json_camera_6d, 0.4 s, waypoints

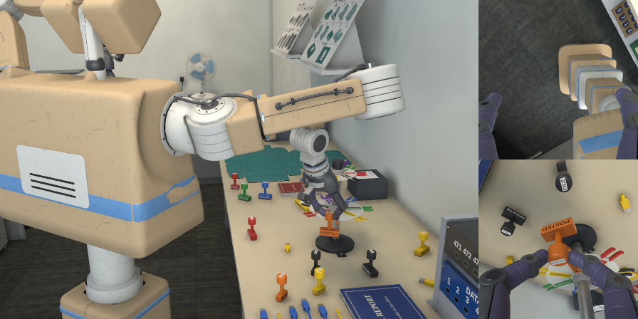R 228 136 1170, 30 77 56, -73 -19 66, 18, tips 0 -18 146, 0 17 146. L -378 -156 1293, 2 96 29, 86 13 -49, 126, tips 0 75 146, 0 -74 147. Base. Camera 635, -3 -96 -29
{"right": {"position": [0.228, 0.136, 1.170], "rotation": [-0.616, 0.606, -0.503, -0.727, -0.192, 0.660], "gripper": 0.018, "thumb": [0.000, -0.018, 0.146], "index": [0.000, 0.017, 0.146]}, "left": {"position": [-0.378, -0.156, 1.293], "rotation": [0.502, -0.265, 0.823, 0.864, 0.127, -0.487], "gripper": 0.126, "thumb": [0.000, 0.075, 0.146], "index": [0.000, -0.074, 0.147]}, "base": [0.000, 0.000, 0.000]}

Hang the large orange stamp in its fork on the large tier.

{"right": {"position": [0.236, 0.136, 1.171], "rotation": [-0.587, 0.619, -0.522, -0.753, -0.180, 0.633], "gripper": 0.003, "thumb": [0.000, -0.009, 0.142], "index": [0.000, 0.005, 0.141]}, "left": {"position": [-0.378, -0.156, 1.293], "rotation": [0.502, -0.266, 0.823, 0.864, 0.126, -0.487], "gripper": 0.126, "thumb": [0.000, 0.075, 0.146], "index": [0.000, -0.074, 0.147]}, "base": [0.000, 0.000, 0.000]}
